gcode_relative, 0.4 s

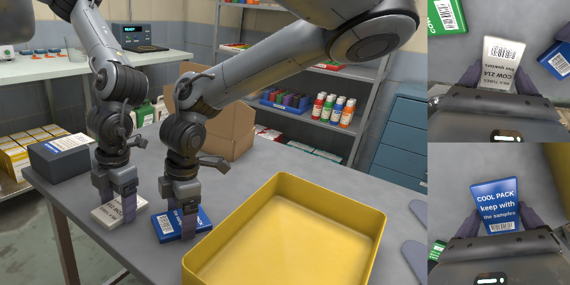R 300 -156 16, 0 0 -100, -53 -85 0, 83. L 245 -20 16, 0 0 -100, -9 -100 0, 71. Base. Camera -85 -447 451, 77 45 -45, 53 -84 7

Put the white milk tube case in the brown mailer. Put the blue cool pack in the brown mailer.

T1 G91 G1 X-0.4 Y-0.3 Z5.9 A0.0 B0.0 C0.0 S73.6
T2 G91 G1 X0.0 Y0.0 Z6.5 A0.0 B0.0 C0.0 S63.6
